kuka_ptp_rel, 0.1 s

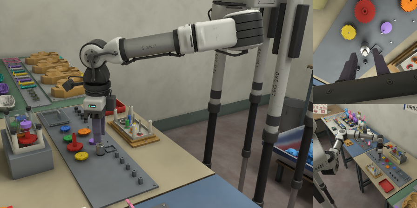R joints -56 101 101 95 80 78 -2, 771 88 63, 0 0 -100, -57 -82 -1, 34. Torso joints 618. Base. Camera 1036 792 457, -50 -78 -38, -85 53 3

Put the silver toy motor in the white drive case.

PTP_REL {A1 0.11, A2 -0.50, A3 0.55, A4 -0.04, A5 0.54, A6 -0.52, A7 -0.09}
